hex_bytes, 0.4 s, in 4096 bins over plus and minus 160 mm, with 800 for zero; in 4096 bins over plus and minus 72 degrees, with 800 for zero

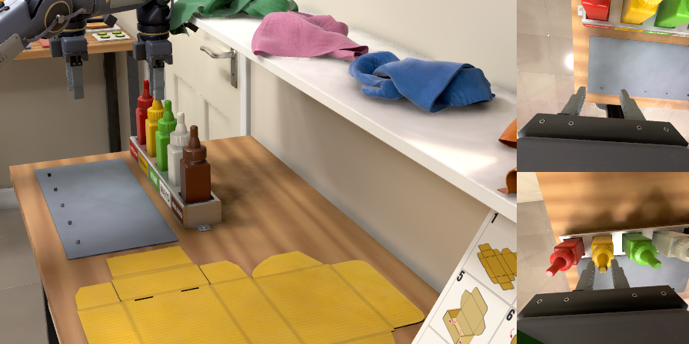R -219 488 1674, 0 100 0, 38 0 -93, 28. L -394 481 1669, 0 100 0, 38 0 -93, 60. Base. Camera 678, 0 37 93, 100 0 0

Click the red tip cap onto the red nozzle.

79080E6DD80080080074E800800800800800800754800800800
